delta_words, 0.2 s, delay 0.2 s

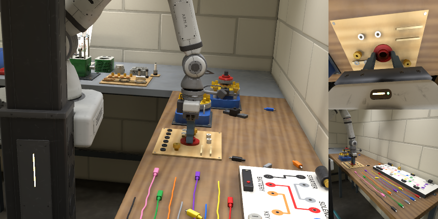R 98 453 1250, 0 100 0, -13 0 -99, 44. Base. Camera 473, 1 28 96, 100 -4 0

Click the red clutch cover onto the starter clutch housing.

R right 0 close 22 B500500500
